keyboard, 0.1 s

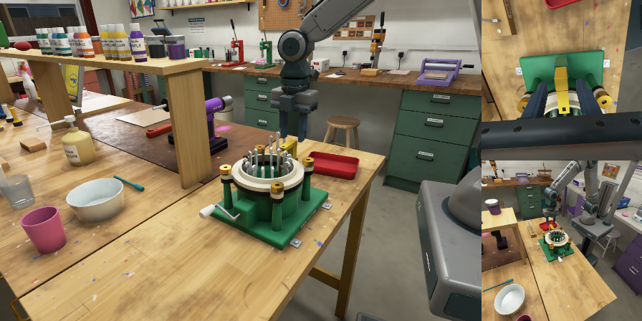R 126 281 706, 0 100 0, 78 0 -62, 41. Camera 1312, -2 44 90, 100 4 0

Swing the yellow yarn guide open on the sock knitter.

> d1 f7
